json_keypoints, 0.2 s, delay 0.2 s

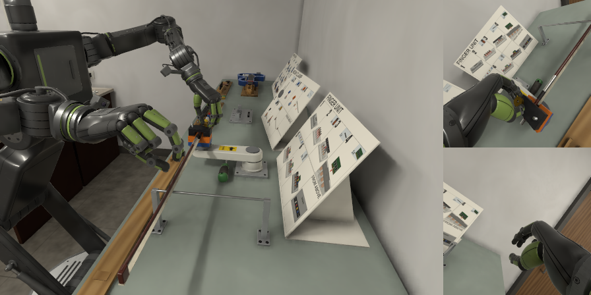R 539 -363 270, 72 -8 -69, 68 -9 72, 20, tips 15 29 124, 23 64 125, 7 65 125, -10 40 66, -22 39 59. L 512 98 168, -1 0 -100, -92 39 1, 16, tips 16 -33 123, 24 -63 125, 6 -65 125, -10 -41 57, -21 -40 52. Base. Camera 673 -737 470, -12 90 -42, 99 14 1
{"right": {"points": [453.0, -353.0, 352.4, 525.6, -361.0, 255.1, 553.1, -364.4, 284.1], "thumb": [14.9, 29.2, 123.8], "index": [23.4, 63.9, 125.1], "middle": [6.7, 64.8, 124.9], "ring": [-9.7, 40.3, 65.9], "little": [-21.7, 39.4, 59.3]}, "left": {"points": [512.3, 98.0, 288.2, 494.9, 105.6, 168.3, 528.4, 91.3, 168.1], "thumb": [15.8, -32.5, 123.4], "index": [23.5, -63.1, 124.9], "middle": [5.8, -64.9, 124.8], "ring": [-9.5, -40.7, 57.4], "little": [-21.4, -40.4, 52.0]}, "base": [0.0, 0.0, 0.000]}

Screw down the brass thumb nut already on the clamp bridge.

{"right": {"points": [452.9, -353.0, 352.7, 525.5, -361.1, 255.4, 553.0, -364.6, 284.5], "thumb": [15.1, 29.2, 123.7], "index": [23.4, 63.2, 125.1], "ring": [-9.7, 40.4, 66.0], "little": [-21.6, 39.4, 59.3]}, "left": {"points": [512.8, 99.8, 288.0, 506.9, 108.8, 168.0, 519.0, 91.1, 168.0], "thumb": [15.4, -44.3, 120.0], "index": [22.5, -56.6, 123.2], "middle": [6.0, -57.7, 122.5], "ring": [-10.2, -42.1, 56.0], "little": [-21.4, -41.3, 51.2]}, "base": [0.0, 0.1, 0.000]}
